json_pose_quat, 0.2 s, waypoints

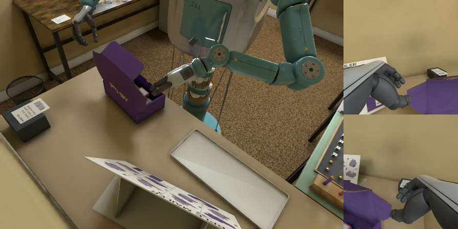R 418 -355 226, 20 60 -77, 97 -21 9, 30, tips 15 24 124, 21 69 126, 4 69 125. L 485 31 238, 22 -63 -75, -96 -1 -27, 30, tips 15 -24 124, 21 -70 125, 4 -70 125. Base. Camera 976 357 790, -58 -30 -76, -54 84 8
{"right": {"position": [0.418, -0.355, 0.226], "rotation": [0.177, -0.723, -0.603, -0.288], "gripper": 0.030, "thumb": [0.015, 0.024, 0.124], "index": [0.021, 0.069, 0.126], "middle": [0.004, 0.069, 0.125]}, "left": {"position": [0.485, 0.031, 0.238], "rotation": [0.143, 0.633, -0.687, 0.327], "gripper": 0.030, "thumb": [0.015, -0.024, 0.124], "index": [0.021, -0.070, 0.125], "middle": [0.004, -0.070, 0.125]}, "base": [0.000, 0.000, 0.000]}

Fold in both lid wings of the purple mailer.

{"right": {"position": [0.423, -0.350, 0.228], "rotation": [0.199, -0.784, -0.492, -0.323], "thumb": [0.015, 0.025, 0.124], "index": [0.021, 0.068, 0.126], "middle": [0.004, 0.070, 0.125]}, "left": {"position": [0.518, 0.032, 0.227], "rotation": [0.272, 0.640, -0.667, 0.267]}, "base": [0.000, -0.001, 0.001]}
